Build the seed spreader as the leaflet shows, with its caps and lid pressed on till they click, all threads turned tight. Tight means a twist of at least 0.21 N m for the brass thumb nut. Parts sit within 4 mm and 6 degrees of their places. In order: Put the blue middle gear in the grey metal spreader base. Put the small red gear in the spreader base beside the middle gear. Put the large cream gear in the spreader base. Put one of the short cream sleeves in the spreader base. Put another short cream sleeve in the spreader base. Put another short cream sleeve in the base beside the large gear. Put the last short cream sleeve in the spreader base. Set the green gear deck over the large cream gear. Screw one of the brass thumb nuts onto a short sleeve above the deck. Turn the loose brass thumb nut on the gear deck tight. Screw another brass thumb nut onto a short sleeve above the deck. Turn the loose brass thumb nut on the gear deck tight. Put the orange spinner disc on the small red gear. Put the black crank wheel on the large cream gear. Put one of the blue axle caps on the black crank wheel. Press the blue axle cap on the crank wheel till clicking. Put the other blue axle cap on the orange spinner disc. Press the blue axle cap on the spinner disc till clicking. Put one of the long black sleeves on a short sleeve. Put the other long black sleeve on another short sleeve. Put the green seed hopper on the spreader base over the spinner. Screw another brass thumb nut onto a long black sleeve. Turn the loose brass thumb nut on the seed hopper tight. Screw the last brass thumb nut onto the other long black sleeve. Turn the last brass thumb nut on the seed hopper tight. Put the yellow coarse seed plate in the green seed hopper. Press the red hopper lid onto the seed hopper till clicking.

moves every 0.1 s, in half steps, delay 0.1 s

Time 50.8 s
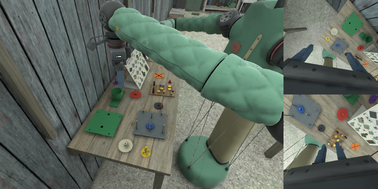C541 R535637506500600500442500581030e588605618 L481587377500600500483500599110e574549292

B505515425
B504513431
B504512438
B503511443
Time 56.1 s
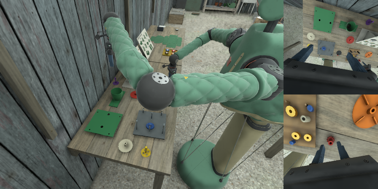C541 R580723566500600500476500597040e684630628 L466612450500600500524500597110e517574335

R503498499
R504498500
hold
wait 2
R500508496
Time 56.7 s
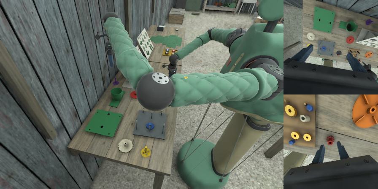C541 R581723567500600500476500597040e685630628 L467612450500600500524500597110e517574335

R500522496
R500530496
R499530497
R501524498
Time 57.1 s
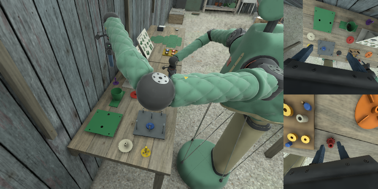C541 R580729566500600500476500597040e684632628 L466612450500600500524500597110e517574335

R501518498
R502508496
hold
hold
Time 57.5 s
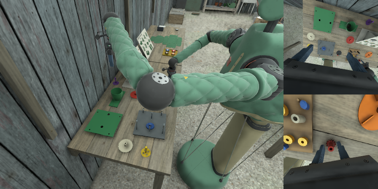C541 R580732566500600500477500597040e683635627 L466612450500600500524500597110e517574335

R503498499500500500460
hold
hold
R501496498
hold
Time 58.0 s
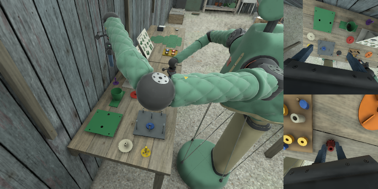C541 R580732566500600499476501597019e683635627 L466612450500600500524500597110e517574335

hold
R501494498
R500482496
R500466491
R493454472
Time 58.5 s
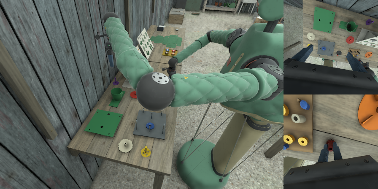C541 R580731566500600499477501597016e683635627 L466612450500600500524500597110e517574335

R482450449
R473456423e445554485
R465464406e429572477
R462468395
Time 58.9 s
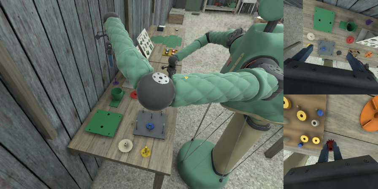C541 R577722556500600500477500597016e678638626 L467612450500600500524500597110e517574335

R460470394
R462472395
R462474393
R462480393
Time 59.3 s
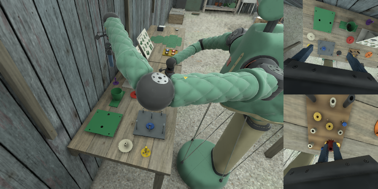C541 R568716535500600500477500597016e662655619 L466612450500600500524500597110e517573335

R462484393
R461486392
R461488392
R462490395e400552426
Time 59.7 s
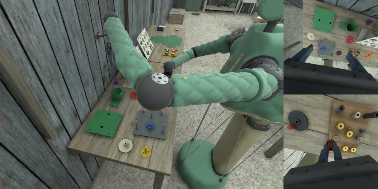C541 R560713512500600500476500597016e642671606 L466612450500600500524500597110e517573335

R462490393e399540427
R461488391e388514433
R462488393e381488443
R460488394e383482439 L503496499
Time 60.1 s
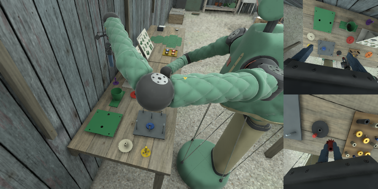C541 R551711490500600500477500597016e621679592 L466612450500600500524500597110e517573335

R461490392e387480435
R462490393e392480428
R462490395e407492420
R462490398e412486420
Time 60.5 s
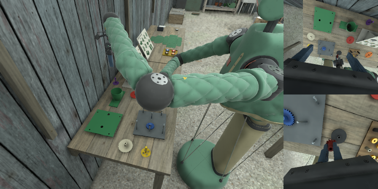C541 R542710467500600500477500597016e597675578 L466612450500600500524500597110e517573335

R463488396e408474418
R462488398e420482413
R462490398
R463490396
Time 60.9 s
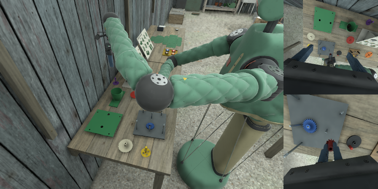C541 R533708445500600500477500597016e579671560 L466612450500600500524500597110e517573335

R465490401
R468488409
R472490420
R477496436
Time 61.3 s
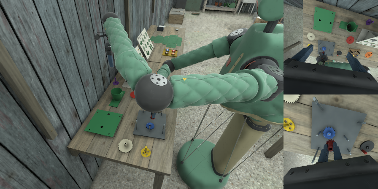C541 R525707423501600500476500597016e568672540 L466612450500600500524500597110e517573335

R484504455e480494453
R492510476
R497514492
hold
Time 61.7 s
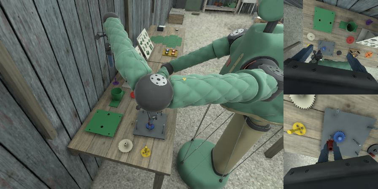C541 R521708412500600500477500597016e564671529 L466612450500600500524500597110e517573335

hold
hold
hold
hold
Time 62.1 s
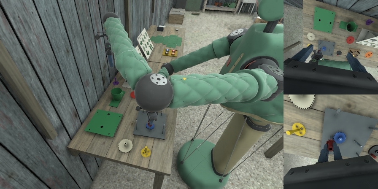C541 R521709412500600500476500597016e564672529 L466612450500600500524500597110e517573335

hold
R503498504
hold
hold
R504496502
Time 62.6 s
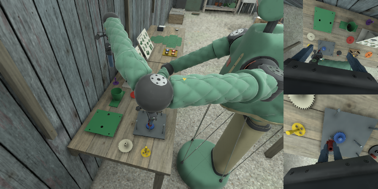C541 R521709413500600500476500597016e565672530 L466612450500600500524500597110e517573335

hold
hold
R501508503
R501516503
R502520501
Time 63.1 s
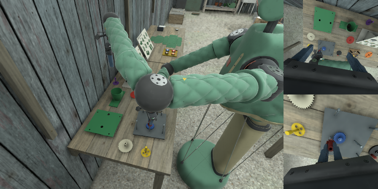C541 R521711413500600500476500597016e565672530 L466612450500600500524500597110e517573335

R502518501
R502518501
R502524501
R502534501
